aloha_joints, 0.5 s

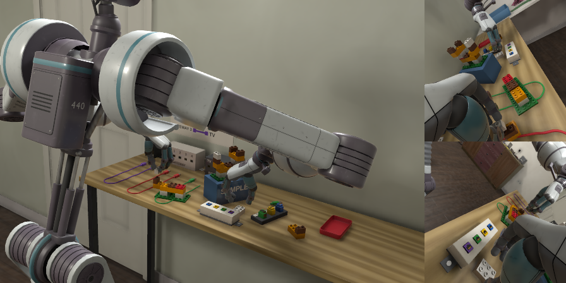R joints 73 54 -83 107 93 -48 -66, 573 -134 848, 21 3 -98, -24 97 -2, 43, tips 21 26 153, 30 90 154, 6 90 154. L joints 45 60 -45 106 87 -59 -45, 576 262 866, 0 0 -100, -29 96 0, 11, tips 21 -42 153, 30 -73 154, 6 -74 154. Torso joints 530. Base. Camera -745 -894 1547, 79 53 -31, 57 -82 5
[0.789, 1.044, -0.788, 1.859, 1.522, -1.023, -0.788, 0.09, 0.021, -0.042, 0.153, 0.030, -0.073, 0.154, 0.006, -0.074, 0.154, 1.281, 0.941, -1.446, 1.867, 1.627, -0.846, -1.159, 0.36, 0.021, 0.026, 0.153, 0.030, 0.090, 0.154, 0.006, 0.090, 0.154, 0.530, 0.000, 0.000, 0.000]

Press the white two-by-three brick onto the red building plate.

[0.775, 1.046, -0.792, 1.864, 1.516, -1.011, -0.790, 0.00, 0.022, -0.055, 0.149, 0.030, -0.065, 0.152, 0.006, -0.069, 0.152, 1.296, 0.919, -1.461, 1.834, 1.669, -0.876, -1.161, 0.37, 0.021, 0.026, 0.153, 0.030, 0.090, 0.155, 0.006, 0.089, 0.154, 0.530, 0.000, 0.000, 0.000]
